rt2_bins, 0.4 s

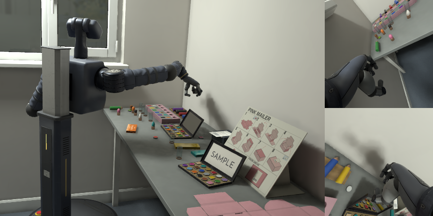R 700 -321 183, -23 -27 -94, 69 -72 4, 21, tips 16 21 107, 17 72 107, 7 43 74, -10 41 66, -21 39 59. L 383 322 80, 4 2 -100, -94 34 -3, 22, tips 16 -21 106, 17 -72 108, 6 -43 74, -9 -40 66, -21 -39 59. Base. Camera -1244 -1429 659, 80 55 -24, 58 -81 6

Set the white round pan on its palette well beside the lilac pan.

0 136 131 57 120 138 138 198 128 128 128 128 128 128 128 128 128 128 128 128 128 128 128 128 128 128 128 128 128 197 128 128 128 128 128 128 128 128 128 128 128 128 128 128 128 128 128 128
